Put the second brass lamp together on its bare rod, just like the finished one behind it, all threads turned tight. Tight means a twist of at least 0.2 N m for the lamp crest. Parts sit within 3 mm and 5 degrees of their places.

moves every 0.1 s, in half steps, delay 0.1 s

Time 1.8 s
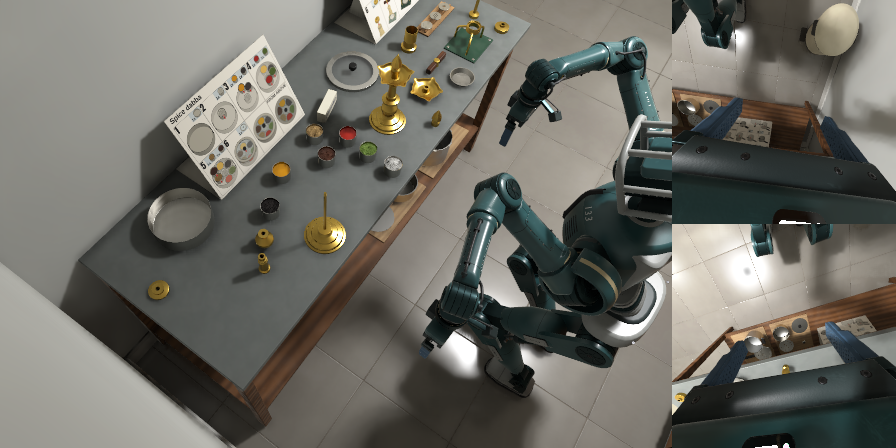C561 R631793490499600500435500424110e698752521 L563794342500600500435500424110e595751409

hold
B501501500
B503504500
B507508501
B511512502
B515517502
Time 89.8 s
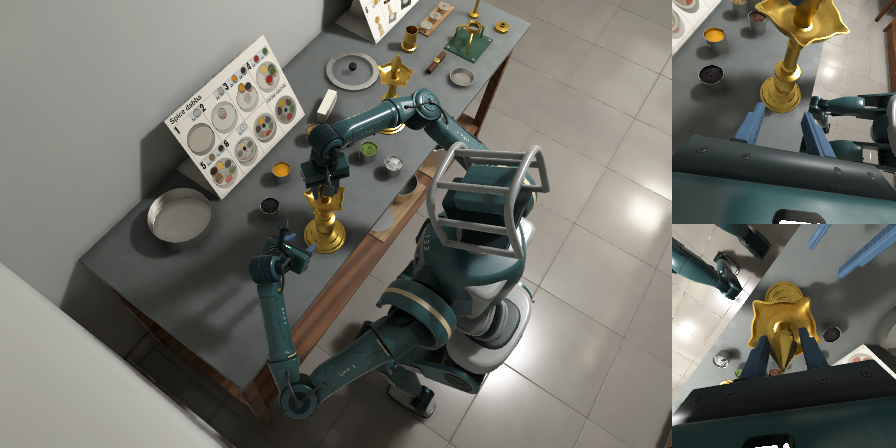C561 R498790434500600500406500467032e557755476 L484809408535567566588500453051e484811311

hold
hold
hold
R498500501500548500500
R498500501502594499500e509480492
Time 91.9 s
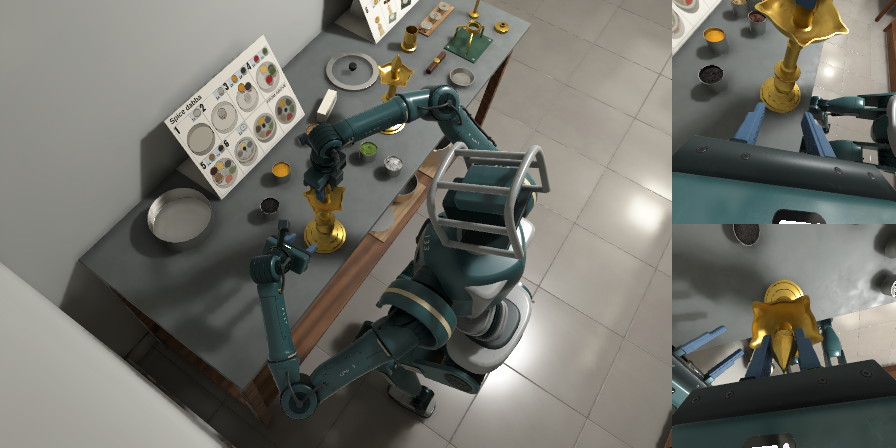C561 R498790434500600499573501569031e565741468 L484809408535567566588500453051e484811311

R498500501502550499500
R498500501502550499500
R498500501502550499500
R498500501502550499500
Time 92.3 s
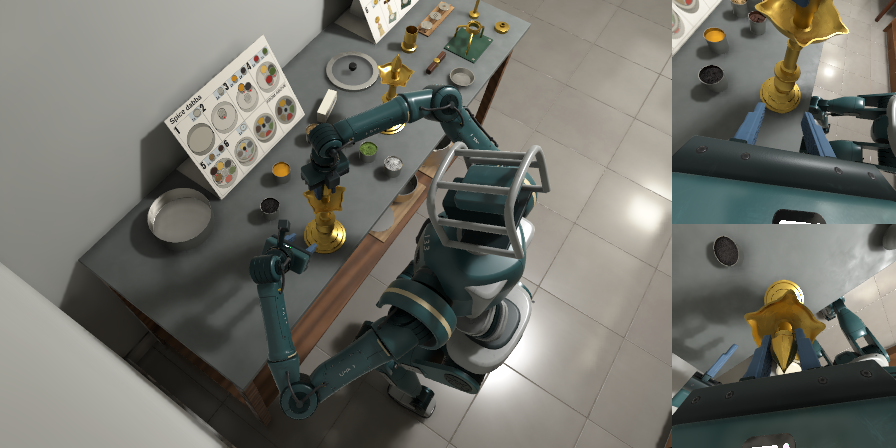C561 R498790434500600499590500543031e566739466 L484809408535567566588500453051e484811311

R500500500502538499500
R499500498500526500500
R499500498500520500500
R499500498500518500500
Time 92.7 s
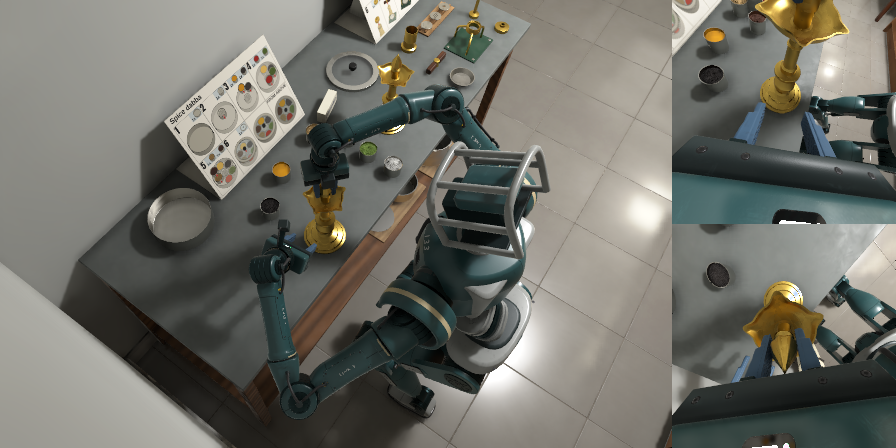C561 R498790435500600500598500519031e566738464 L484809409535567566588500453051e484811311

R499500498500516500500
R499500498500518500500
R500500500500498500500
R500500500500492500500
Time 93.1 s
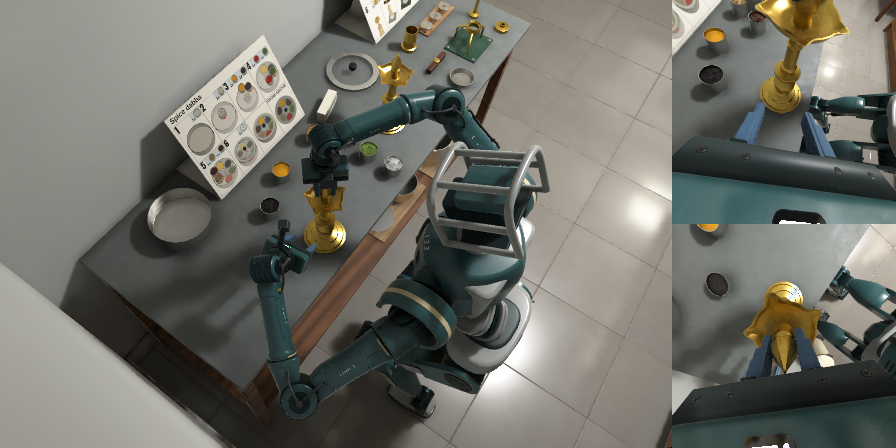C561 R498790435500600500600500509030e566737464 L484809409535567566588500453051e484811311

hold
hold
hold
R500500500500498500522
hold
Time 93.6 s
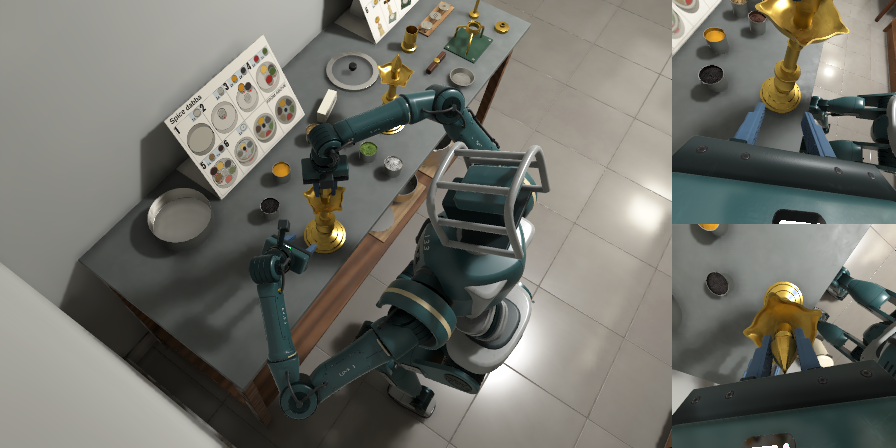C561 R498790435500600500599500512030e566737464 L484809408535567566588500453051e484811311

hold
hold
R500498500
R500476500
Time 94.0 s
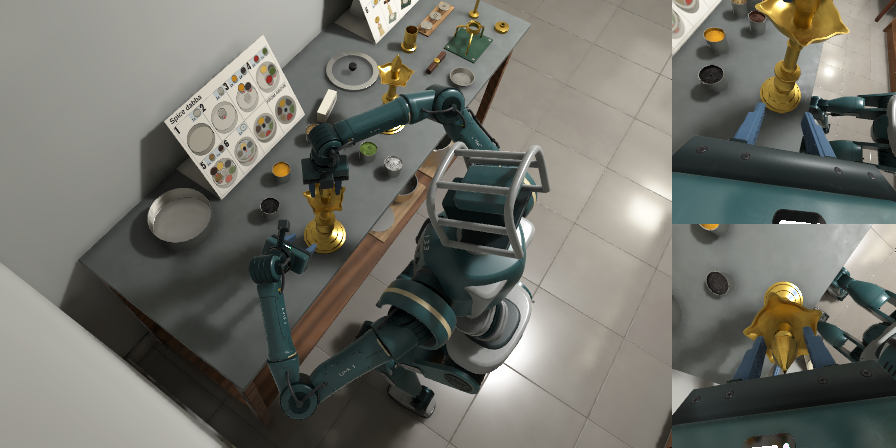C561 R498790435500600500599500512052e566737464 L484809408535567566588500453051e484811311

R500446500
R501416504503502500500
R505402512506502500500
R536420517504498502500
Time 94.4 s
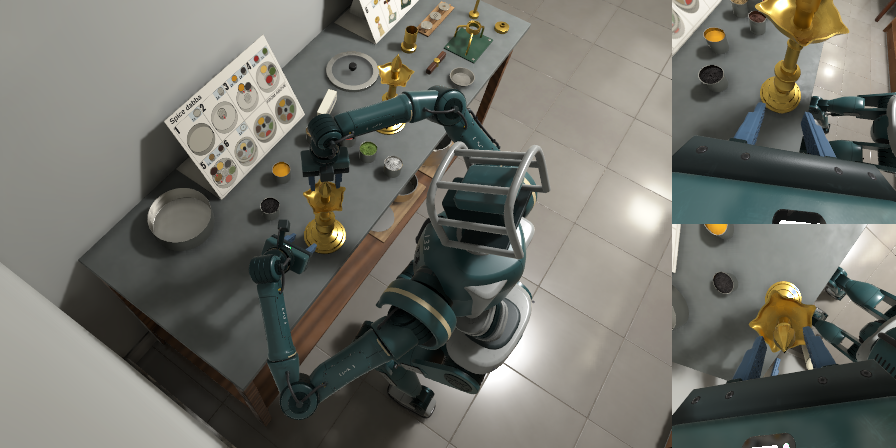C561 R498776435500600501599500512052e567735459 L484809408535567566588500453051e484811311

R574452518503490500500
R601478516500486500500
R608494510497486500500
R610508503496494498500e595474553
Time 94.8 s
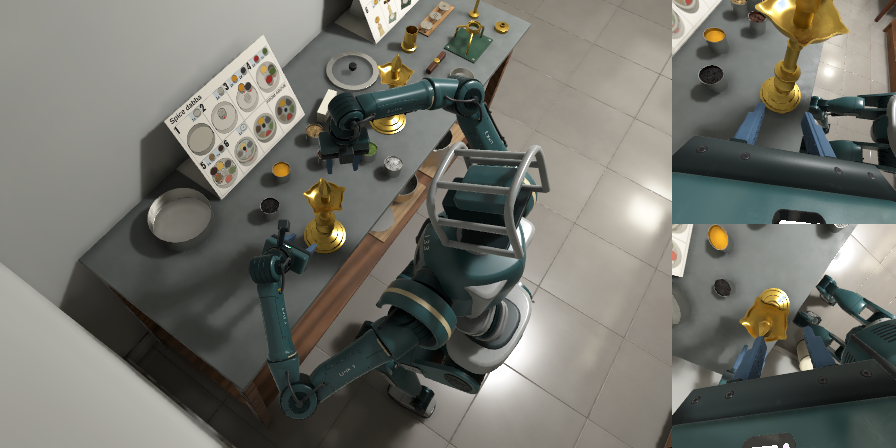C561 R514767439499600502598500519052e583728470 L484809409535567566588500453051e484811311

R609520498497504497500
R594528493497510497500
R570528493497514497500
R540518495499510498500e527504519
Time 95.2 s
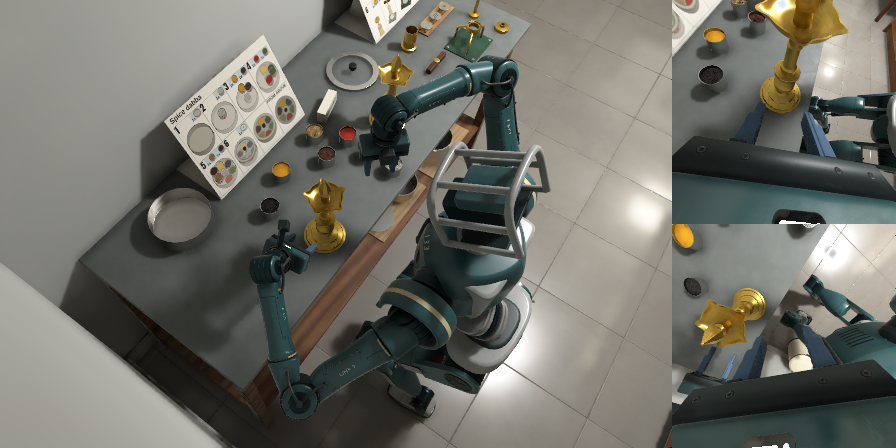C561 R535772438500600500599500516052e600725477 L484809408535567566588500453051e484811311

R516506497
R503502500
hold
hold
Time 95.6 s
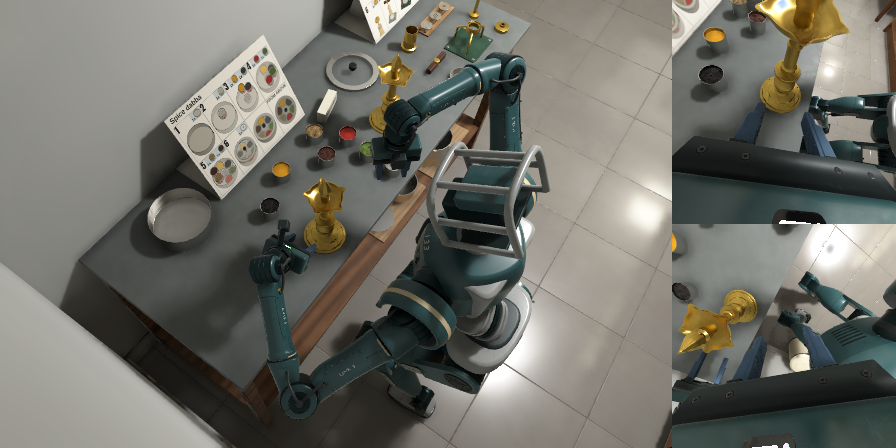C561 R539773438500600500599500513052e601726478 L484809408535567566588500453051e484811311

hold
hold
hold
hold
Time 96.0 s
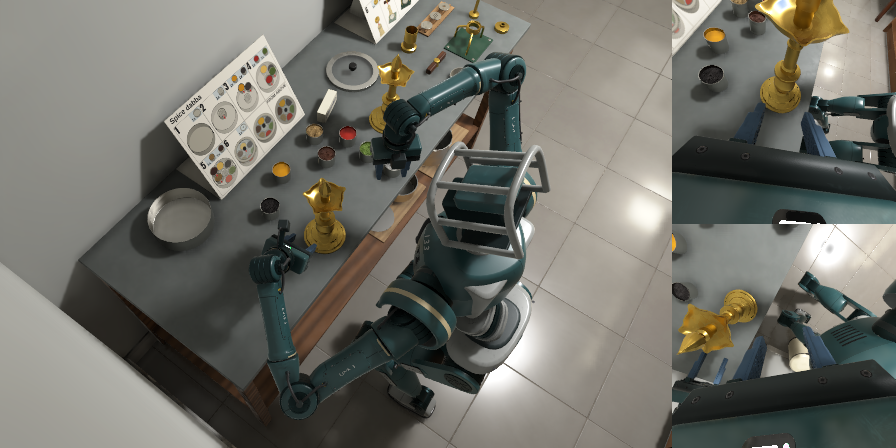C561 R539773438500600500599500513052e601726478 L484809408535567566588500453051e484811311

hold
hold
hold
hold
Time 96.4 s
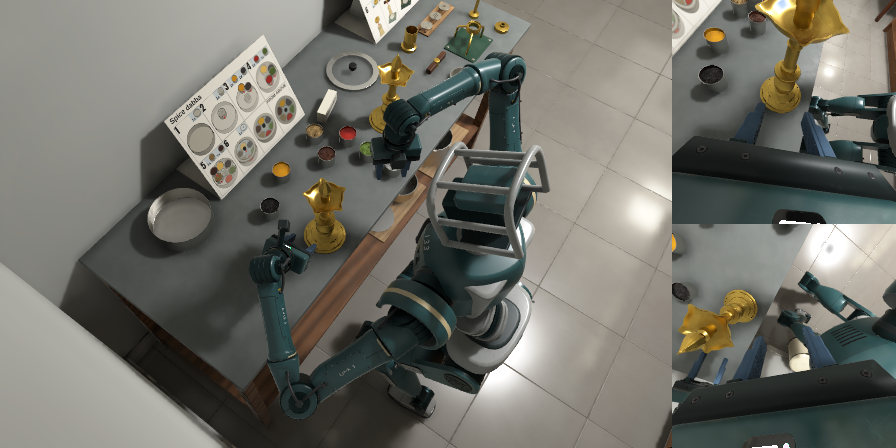C561 R539773438500600500599500513052e601726478 L484809408535567566588500453051e484811311

done
